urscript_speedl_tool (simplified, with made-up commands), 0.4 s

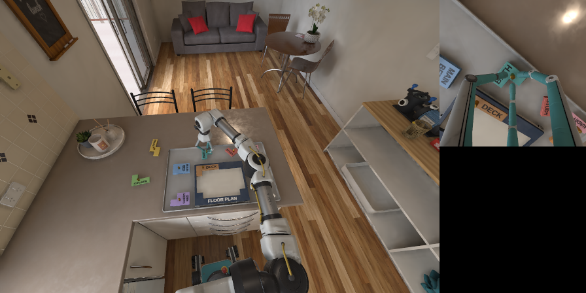R -91 912 659, -2 100 9, 96 -1 27, 25, tips 0 -19 200, 16 9 199, -16 9 199. Base. Camera 960, 0 80 60, 100 0 0

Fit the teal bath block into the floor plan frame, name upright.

speedl(in_tool([-0.004, -0.001, 0.038, 0.00, 0.00, 0.00]), a=5)
rq_move(219)
set_thumb([0.000, 0.000, 0.000])
set_index([0.000, 0.000, 0.000])
set_middle([0.000, 0.000, 0.000])
set_base([0.000, 0.000, 0.000])
